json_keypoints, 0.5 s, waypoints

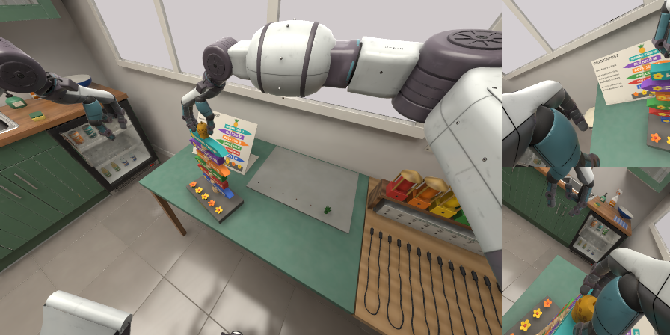R 612 307 416, 0 -2 -100, 28 96 -2, 47, tips 21 24 153, 34 92 155, 9 92 155. L 509 568 438, 0 0 -100, -98 -18 0, 26, tips 22 -26 153, 22 -90 155, 9 -55 93. Base. Head 12 46. Camera 130 17 752, 68 15 -71, 22 -98 0
{"right": {"points": [612.3, 309.0, 536.5, 602.8, 274.9, 417.0, 621.4, 339.1, 415.9], "thumb": [20.7, 24.5, 153.0], "index": [33.9, 91.5, 154.9], "middle": [9.2, 91.9, 154.8]}, "left": {"points": [509.4, 568.5, 557.6, 486.6, 564.1, 437.7, 531.7, 572.3, 437.5], "thumb": [21.5, -26.2, 152.9], "index": [22.2, -90.4, 154.9], "middle": [8.6, -54.5, 92.6]}, "base": [0.0, 0.0, 0.000], "head": [0.218, 0.795]}

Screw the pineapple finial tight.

{"right": {"points": [616.3, 306.9, 536.0, 630.4, 274.9, 416.3, 600.7, 335.8, 415.8], "thumb": [20.9, 24.6, 153.0], "index": [33.9, 91.6, 154.9], "middle": [9.2, 91.8, 154.9]}, "left": {"points": [509.6, 568.8, 557.6, 487.2, 564.5, 437.6, 532.2, 572.2, 437.6], "thumb": [22.0, -26.1, 153.0], "index": [22.3, -90.5, 154.5], "middle": [8.6, -54.7, 92.7]}, "base": [0.2, 0.1, 0.000], "head": [0.203, 0.794]}
